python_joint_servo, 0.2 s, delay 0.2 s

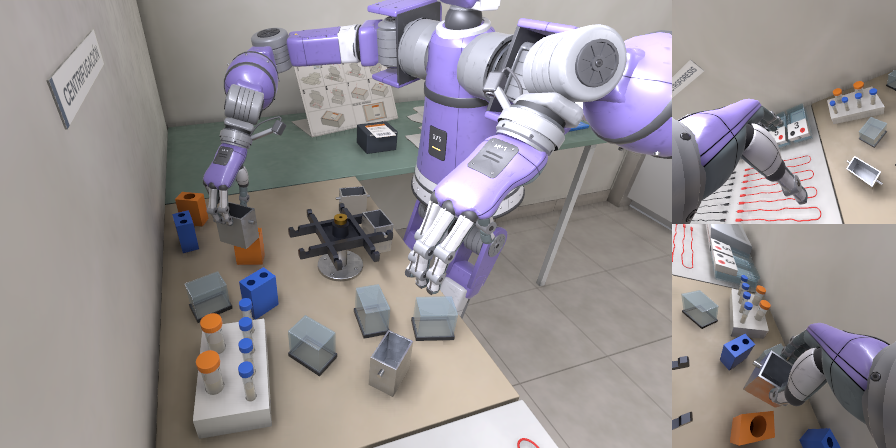R joints 92 51 -93 107 63 -49 35, 493 -127 178, -2 2 -100, 87 50 0, 43, tips 15 17 124, 24 75 125, 6 75 125, -10 42 56. L joints 115 88 -85 118 81 -75 31, 406 369 356, 0 0 -100, -100 0 0, 96, tips 15 12 123, 21 -106 124, 4 -106 125, -13 -107 122. Torso joints 526. Base. Camera 733 610 657, -46 -68 -56, -83 56 0
right.servo_j([1.608, 0.895, -1.627, 1.867, 1.104, -0.862, 0.612])
right.gripper.move(0.043)
right.move_thumb(0.015, 0.017, 0.124)
right.move_index(0.024, 0.075, 0.125)
right.move_middle(0.006, 0.075, 0.125)
right.move_ring(-0.010, 0.042, 0.056)
left.servo_j([2.009, 1.539, -1.481, 2.063, 1.414, -1.311, 0.545])
left.gripper.move(0.096)
left.move_thumb(0.015, 0.012, 0.123)
left.move_index(0.021, -0.106, 0.124)
left.move_middle(0.004, -0.106, 0.125)
left.move_ring(-0.013, -0.107, 0.122)
torso.move(0.526)
base.move(0.000, 0.000, 0.000)

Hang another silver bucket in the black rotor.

right.servo_j([1.633, 0.847, -1.639, 2.011, 1.216, -0.849, 0.473])
right.gripper.move(0.028)
right.move_thumb(0.017, 0.040, 0.120)
right.move_index(0.023, 0.064, 0.123)
right.move_middle(0.005, 0.064, 0.122)
left.servo_j([2.010, 1.539, -1.480, 2.063, 1.415, -1.312, 0.544])
